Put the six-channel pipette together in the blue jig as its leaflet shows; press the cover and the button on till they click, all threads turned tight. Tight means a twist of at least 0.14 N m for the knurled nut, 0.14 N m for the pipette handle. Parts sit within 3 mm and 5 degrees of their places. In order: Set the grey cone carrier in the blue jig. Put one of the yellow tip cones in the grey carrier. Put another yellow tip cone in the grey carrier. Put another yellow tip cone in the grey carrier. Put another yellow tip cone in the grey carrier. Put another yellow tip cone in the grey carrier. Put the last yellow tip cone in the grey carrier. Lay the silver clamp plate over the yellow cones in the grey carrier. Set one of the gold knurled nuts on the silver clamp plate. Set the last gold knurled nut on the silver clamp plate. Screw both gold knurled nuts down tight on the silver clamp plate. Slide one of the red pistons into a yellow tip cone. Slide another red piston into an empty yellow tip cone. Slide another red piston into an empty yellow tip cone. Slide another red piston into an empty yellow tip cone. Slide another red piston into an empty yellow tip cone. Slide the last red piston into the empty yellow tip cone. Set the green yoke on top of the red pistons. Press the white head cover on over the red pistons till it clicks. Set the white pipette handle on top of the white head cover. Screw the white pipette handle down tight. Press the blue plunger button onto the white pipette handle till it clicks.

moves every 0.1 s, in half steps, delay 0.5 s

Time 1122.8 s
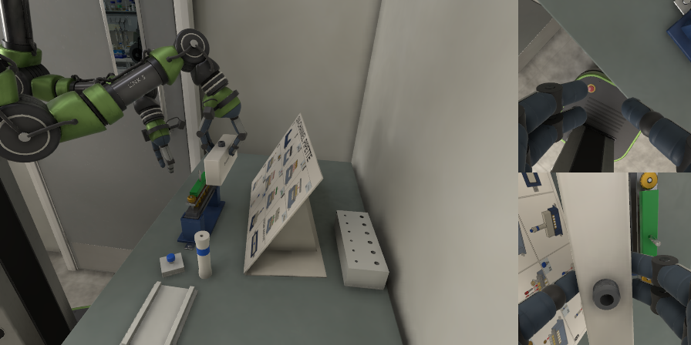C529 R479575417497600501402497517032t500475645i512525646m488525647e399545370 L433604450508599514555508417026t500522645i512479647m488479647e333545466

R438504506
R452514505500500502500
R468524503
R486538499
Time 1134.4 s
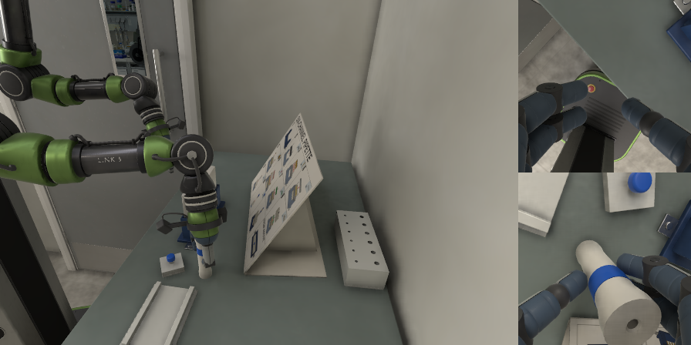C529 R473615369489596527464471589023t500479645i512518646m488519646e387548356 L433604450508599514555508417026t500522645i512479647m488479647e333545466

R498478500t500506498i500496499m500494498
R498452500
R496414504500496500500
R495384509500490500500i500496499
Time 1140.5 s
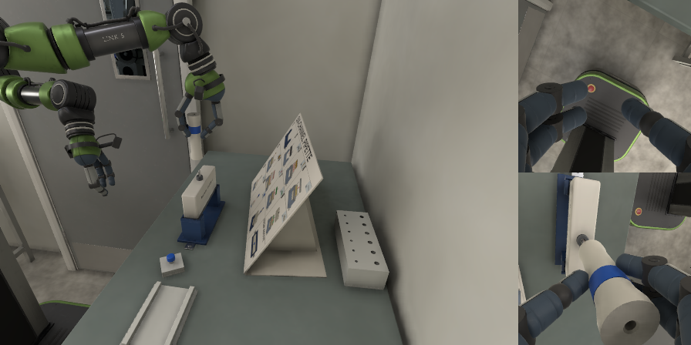C529 R464564419474597498404474493020t500480645i512517646m488518646e384511379 L400603417513599511523508403026t500522645i512479647m488479647e311545466

R494524501501500497500
R495538503
R496538502500500496500
R496526500
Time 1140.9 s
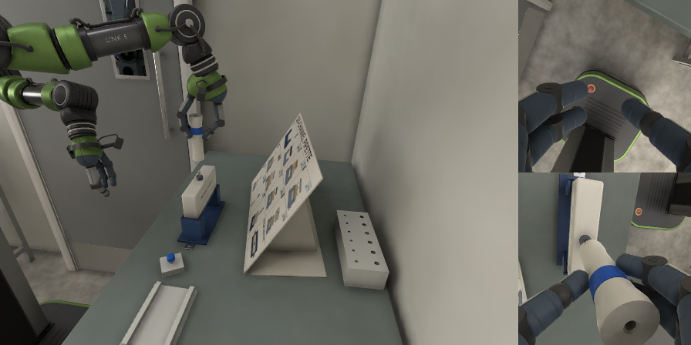C529 R465565419474596499404474493020t500480645i512517646m488518646e385511379 L401604417512599511523508403026t500522645i512479647m488479647e311545466

hold
hold
R497498499
hold
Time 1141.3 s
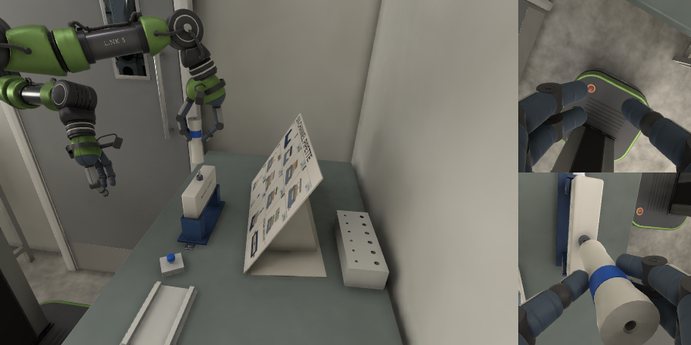C529 R464568419474597499404474493020t500480645i512517646m488518646e384512379 L400604417512599511523508403026t500522645i512479647m488479647e311545466

hold
hold
hold
hold
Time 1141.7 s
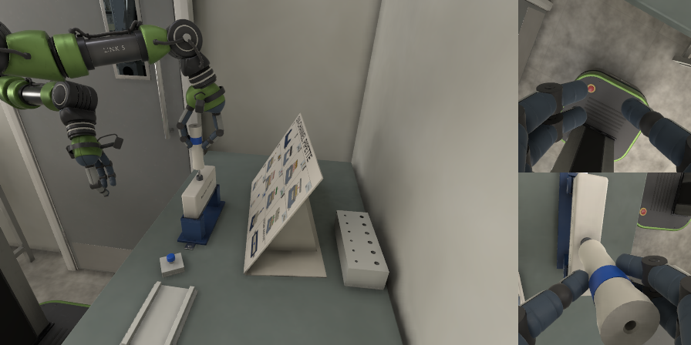C529 R464571419475597498403475493020t500480645i512517646m488518646e383513379 L400604417512599511523508403026t500522645i512479647m488479647e311545466

R496496497
R495496498
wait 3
R499504498
R499508498501500502500
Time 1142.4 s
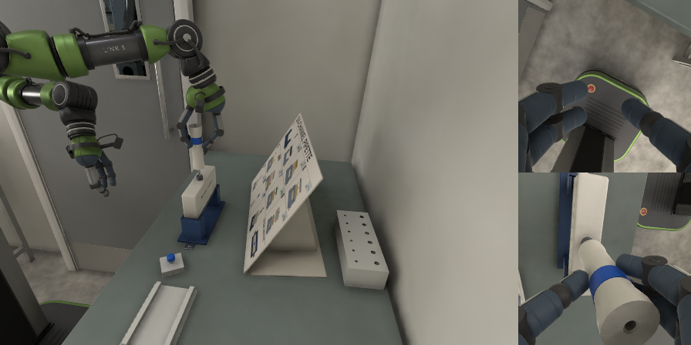C529 R464571419476597498403476493020t500480645i512517646m488518646e383513379 L400604417512599511523508403026t500522645i512479647m488479647e311545466

R499512498
R498514496
R496520497
R496524497
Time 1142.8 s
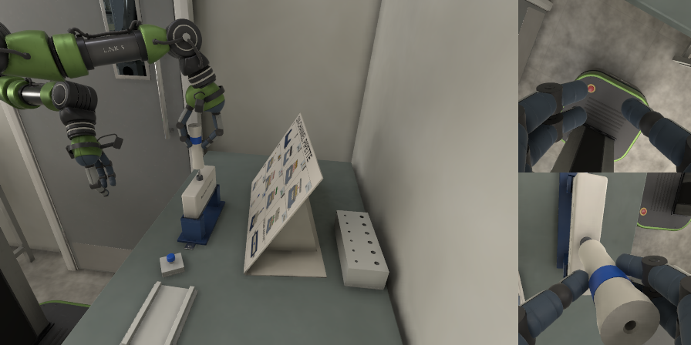C529 R464571419476597499403476493020t500480645i512517646m488518646e383513379 L400604417512599511523508403026t500522645i512479647m488479647e311545466

R496528497
R497530499
R497522499
hold
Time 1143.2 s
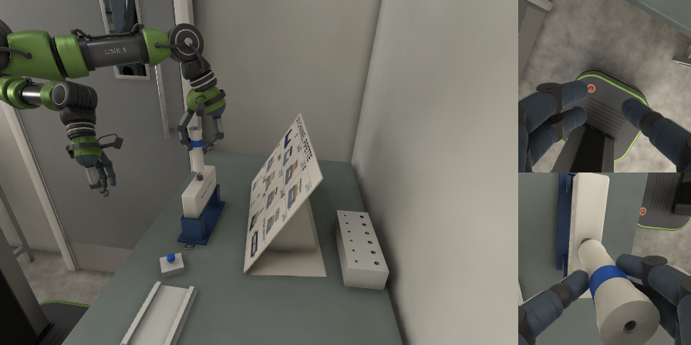C529 R464574419475597499404475493020t500480645i512517646m488518646e384512379 L400604417512599511523508403026t500522645i512479647m488479647e311545466

hold
hold
hold
hold
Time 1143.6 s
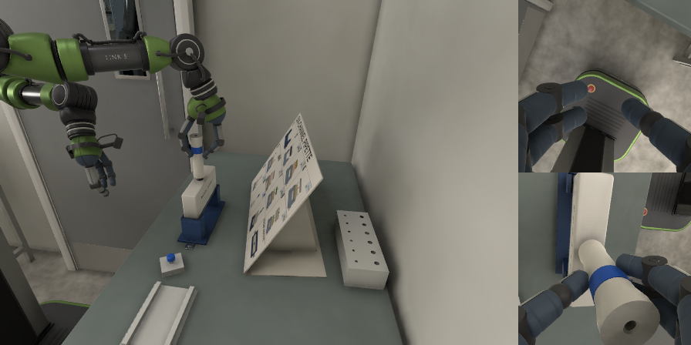C529 R464578419475597499404475493020t500480645i512517646m488518646e384512380 L400604417512599511523508403026t500522645i512479647m488479647e311545466

R498500496500512500500
R498500496500526500500
R499500494500552500500
R499500494500576500500
R497500493500606500500
R496500491500628500500
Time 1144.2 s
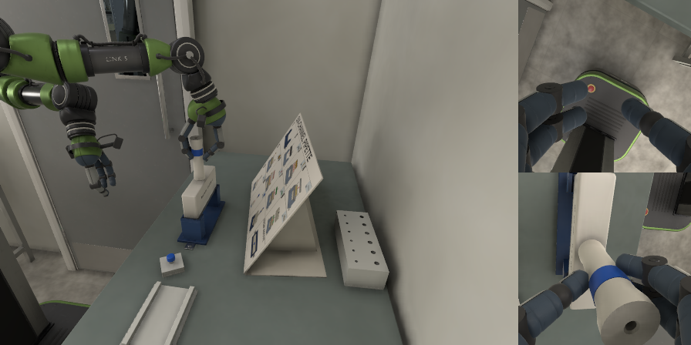C529 R464579419475597499404475493020t500480645i512517646m488518646e384512380 L400604417512599511523508403026t500522645i512479647m488479647e311545466

R494498492498642501500
R494498492498648501500
R492498493498648501500
R490500494497648499500
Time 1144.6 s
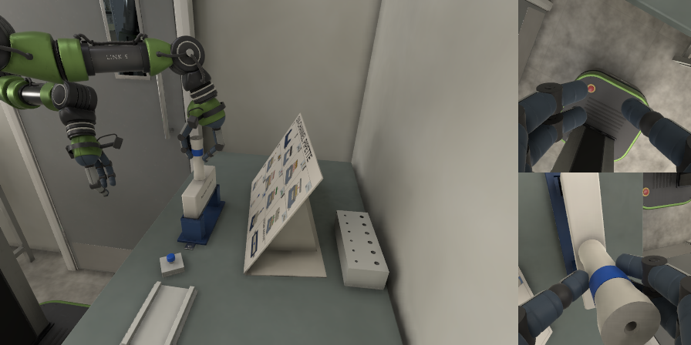C529 R464579419475597507406475522020t500480645i512517646m488518646e384511380 L400604417512599511523508403026t500522645i512479647m488479647e311545466

R488500494498648501500
R489498496500650500500
R490500498500650500500
R491500500500650500500
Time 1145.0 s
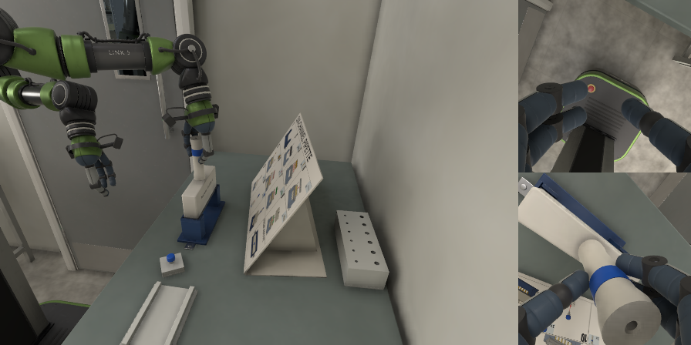C529 R464579419487597522450474582020t500480645i512517646m488518646e386509381 L400604417512599511523508403026t500522645i512479647m488479647e311545466

R492500502501648502500
R492498502501650502500
R493500503501650502500
R494500505501650502500
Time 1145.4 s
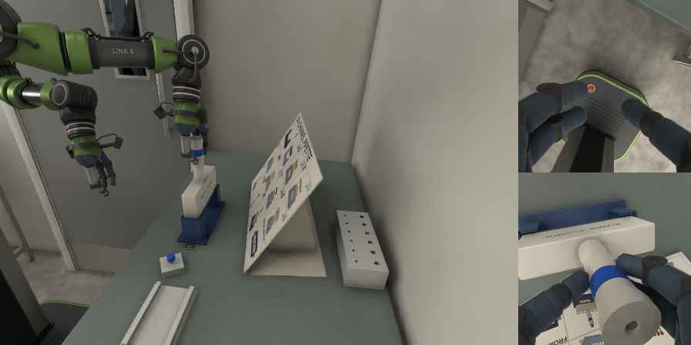C529 R463580419508597524529474592020t500480645i512517646m488518646e387506382 L400604417512599511523508403026t500522645i512479647m488479647e311545466

R495500504503650501500
R498498505503650501500
R500500504502650499500
R502500504502650499500
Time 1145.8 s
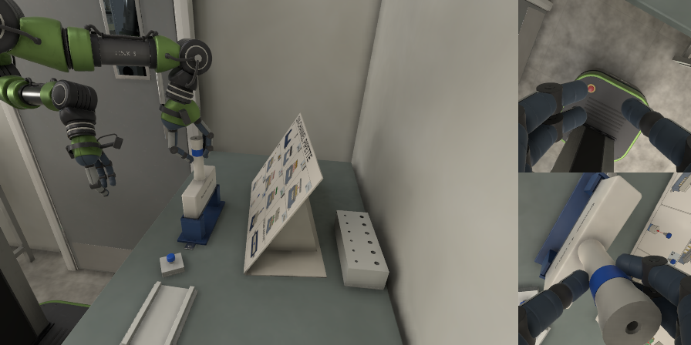C529 R462580419524597509588474540020t500480645i512517646m488518646e389504382 L400604417512599511523508403026t500522645i512479647m488479647e312545466

R504500503504650498500
R504500503504650498500
R504500500504650498500
R506500499503650496500
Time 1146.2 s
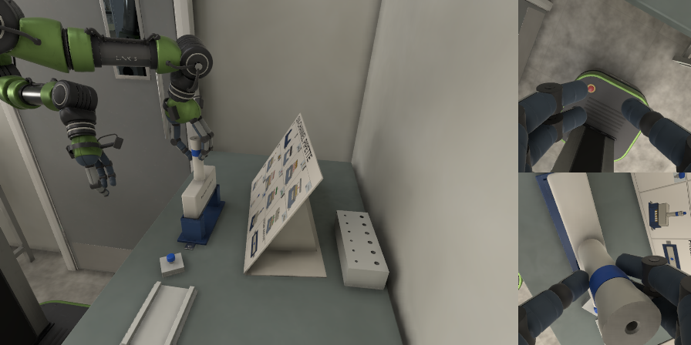C529 R462580420523597488588474460020t500480645i512517646m488518646e389504382 L400604417512599511523508403026t500522645i512479647m488479647e312545466

R507500497501650497500
R506500495501646497500
R504500494501626497500
R502500495503600496500
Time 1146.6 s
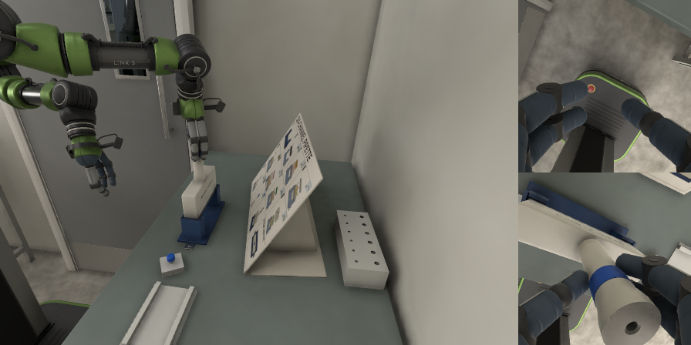C529 R463580420506596475529474408020t500480645i512517646m488518646e388506380 L400604417512599511523508403026t500522645i512479647m488479647e311545466

R500500496500562496500
hold
R498500496499510498500
hold
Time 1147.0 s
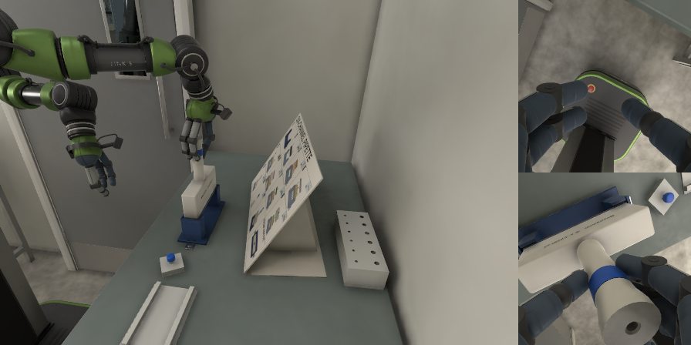C529 R463580420485596478450473417020t500480645i512517646m488518646e386509380 L400604417512599511523508403026t500522645i512479647m488479647e311545466

hold
R496500497500498500500t500505499i500496499m500494499
Rt500502500i500499500m500498500
R496500497500496500500t500499500i500501500m500501500
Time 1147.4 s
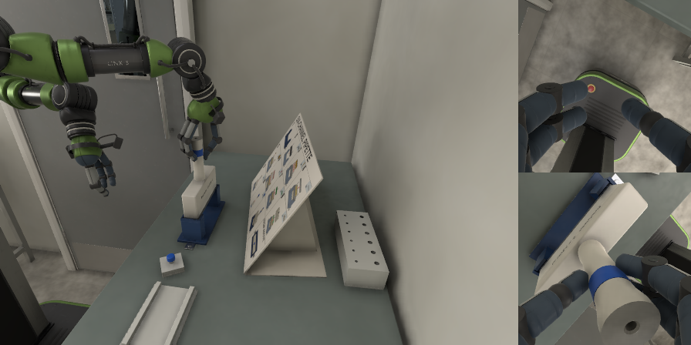C529 R464580420480597485424475440020t500480645i512517646m488518646e384511379 L400604417512599511523508403026t500522645i512479647m488479647e311545466

R497500499500492500500t500498500i500502500m500502500
R497500499500478500500t500497500i500503500m500504500
R496498502498460501500t500496500i500504500m500504500
R495496504498430501500
R494494505496404502500i500504500m500503500
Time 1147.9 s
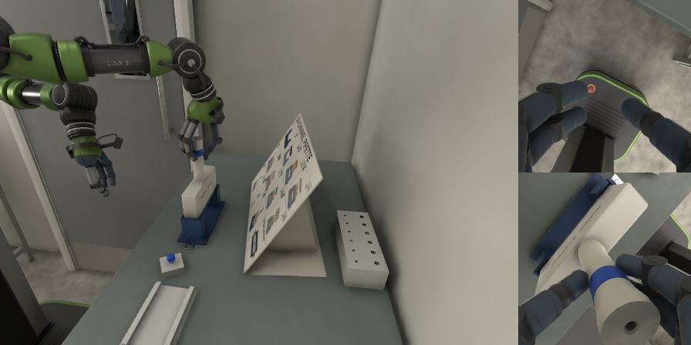C529 R464580420480597485424475440021t500480645i512517646m488518646e384511379 L400604417512599511523508403026t500522645i512479647m488479647e311545466

R493494503498378501500
R490496502498364501500t500499500i500503500
R489498501500354500500m500501500
R488498499500352500500
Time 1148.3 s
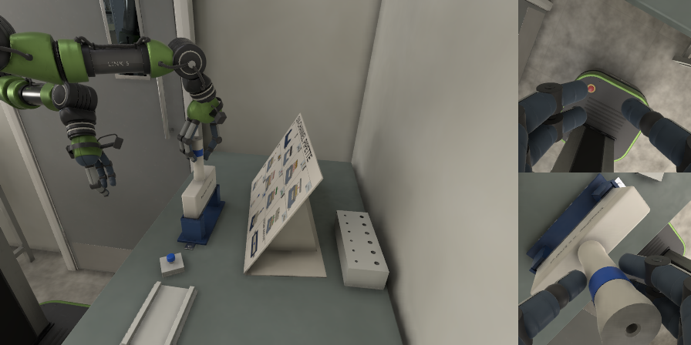C529 R464580420481597482431474432027t500477645i512520646m488522647e385511379 L400604417512599511523508403026t500522645i512479647m488479647e311545466

R489498496500352500500
R488496494500352500500
R490496494501352502500
R491498491501352502500
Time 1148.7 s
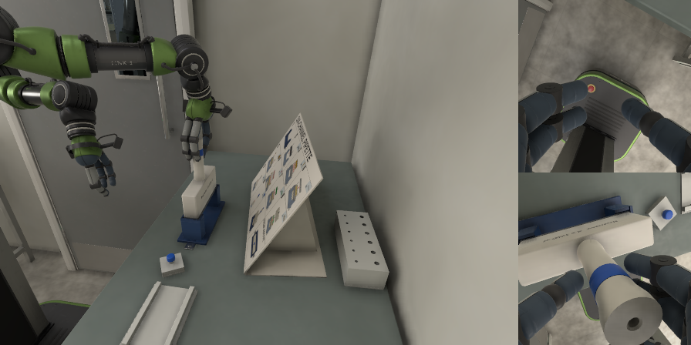C529 R463580420495596472483472406032t500475645i512524646m488524647e386508380 L400604417512599511523508403026t500522645i512479647m488479647e311545466

R493498490501352502500
R495498489501352502500
R498498490500352500500
R498498490498350501500
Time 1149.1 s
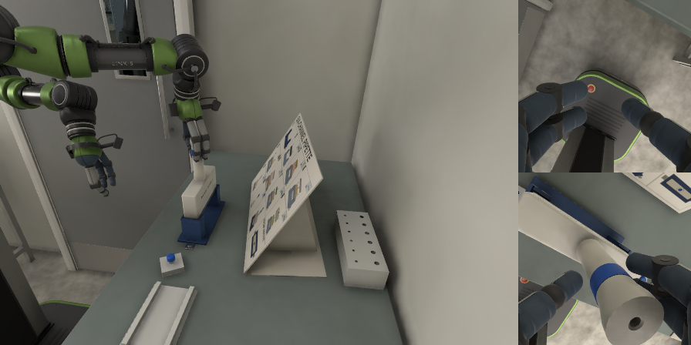C529 R462580420518596477559471425034t500474645i512525646m488525647e386508381 L400604417512599511523508403026t500522645i512479647m488479647e311545466

R500498491498350501500
R500498491498350501500
R503496492500352500500
R504498494500352500500
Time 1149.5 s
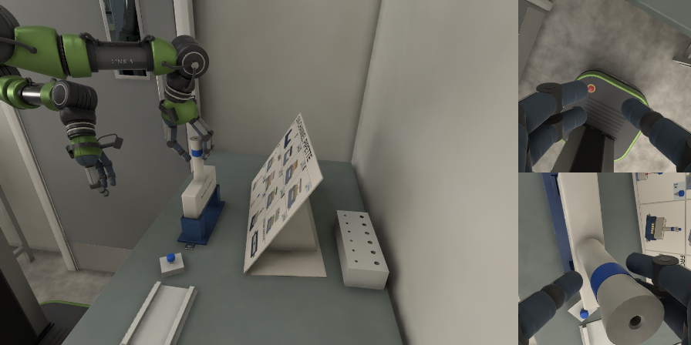C529 R462580419528596498596472494034t500474645i512525646m488525647e387508381 L400604417512599511523508403026t500522645i512479647m488479647e311545466

R505498496500352500500
R505498497498350501500
R504498500497350499500
R504498500499352498500
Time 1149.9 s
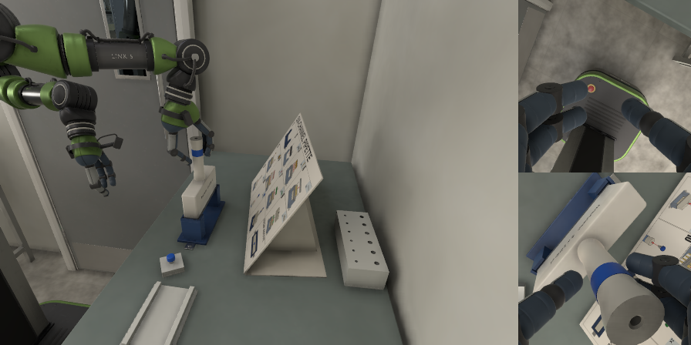C529 R463580419520596520567472568034t500474645i512525646m488525647e387507381 L400604417512599511523508403026t500522645i512479647m488479647e311545466

R504498503499352498500
R502498504499352498500
R503498505499352498500
R500498504502354499500
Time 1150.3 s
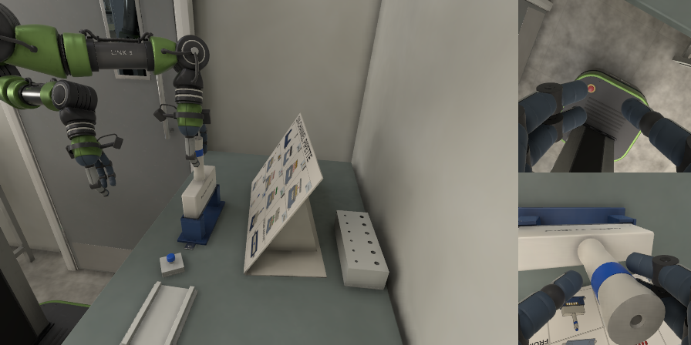C529 R463580418498596529494471596034t500474645i512525646m488525647e387507381 L400604417512599511523508403026t500522645i512479647m488479647e311545466

R498498505502372499500
R496498502501396497500
R496498500501434497500
hold
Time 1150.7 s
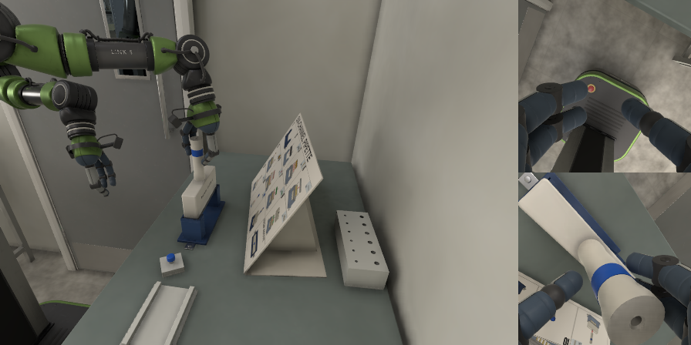C529 R464580419477596517424472558034t500474645i512525646m488525647e387507381 L400604417512599511523508403026t500522645i512479647m488479647e311545466

R496498497500488500500
hold
hold
hold
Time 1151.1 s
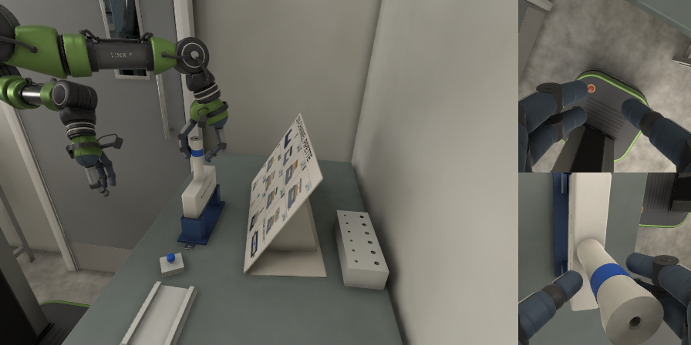C529 R464580420472596497405472490034t500474645i512525646m488525647e386508381 L400604417512599511523508403026t500522645i512479647m488479647e311545466

R496498500500502500500t500508500i500493500m500491500
R496498500500504500500t500501500i500499500m500499500
R496498500500508500500t500505499i500497500m500496499
R496498497500512500500t500505500i500496500m500495500
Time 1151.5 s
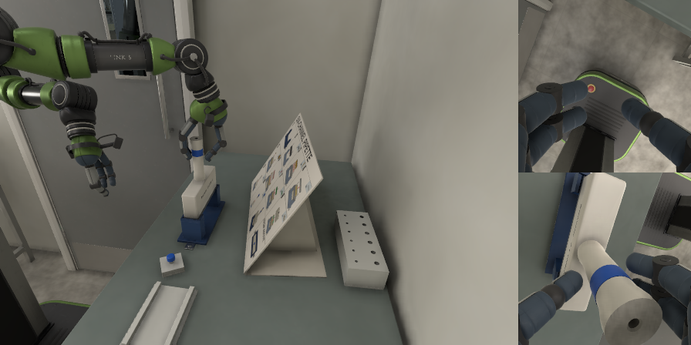C529 R464580420473596493407472476034t500474645i512525646m488525647e386509381 L400604417512599511523508403026t500522645i512479647m488479647e311545466

R498498496500526500500t500505500m500495500
R499498494500542500500t500499500i500496500m500496500
R498500492500566500500t500501499i500499500m500499499
R498500492500590500500t500505498i500498499m500496498
R498498490500614500500t500509498i500496499m500494498
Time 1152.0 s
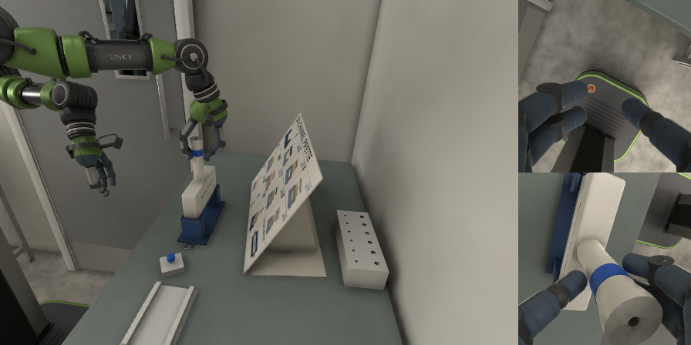C529 R464580420473596493407472478027t500477645i512522646m488521647e386508381 L400604417512599511523508403026t500522645i512479647m488479647e311545466

R496498491500632500500t500509497i500495498m500492497
R493498490499644498500m500492498
R491498491499648498500
R489498492499650498500
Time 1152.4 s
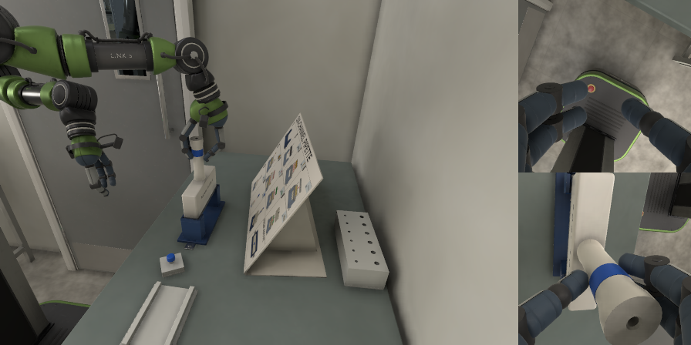C529 R464580420472596499404472497023t500479645i512519647m488519647e386508381 L400604417512599511523508403026t500522645i512479647m488479647e311545466

R488498494500650500500
R487498495498648501500
R488498497498648501500
R488498499498648501500
